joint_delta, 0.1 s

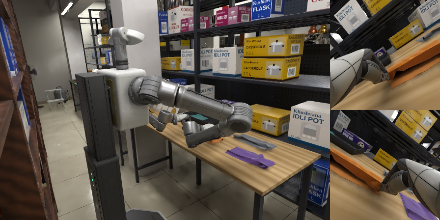R joints 57 51 -111 124 -25 -87 124, 541 -141 44, 50 5 -86, 87 -1 50, 0, tips 17 40 135, 19 53 135, 7 48 68, -11 47 60. L joints 36 41 -83 120 -29 -83 99, 549 86 45, 50 -5 -87, -87 1 -50, 0, tips 17 -43 135, 18 -54 135, 7 -49 68, -11 -47 60. Torso joints 732. Base. Camera -340 -1016 597, 51 82 -28, 84 -54 -6

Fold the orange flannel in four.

R529517516520555524485500t503528489i504476488m500500500r500500500 L524506521523564491475500t503473489i505524488m500500500r500501500 B500500500
